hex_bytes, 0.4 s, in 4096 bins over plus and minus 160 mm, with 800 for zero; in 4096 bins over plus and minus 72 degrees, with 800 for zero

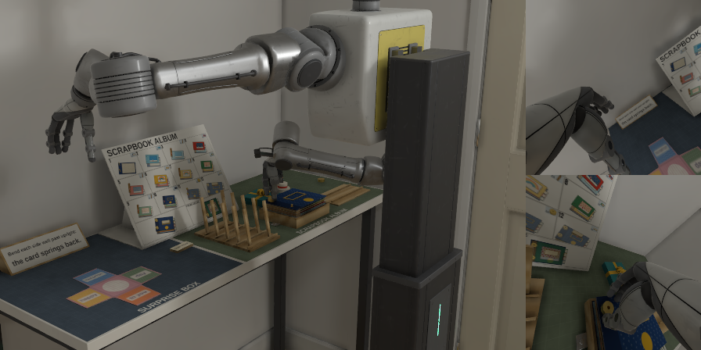R 30 680 2067, 1 100 1, -24 -1 97, 30, tips 15 27 134, 26 74 135, 7 74 135, -11 44 71. L -436 427 1607, 0 100 0, 79 0 -62, 104, tips 9 10 133, 25 -112 135, 6 -113 135, -11 -113 131. Base. Camera 766, 0 29 96, 100 0 0

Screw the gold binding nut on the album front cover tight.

8017F98017FA7FE277B59800800800800800800800800800800800800800800800800800800000800800800800800800800800800800800800800800800
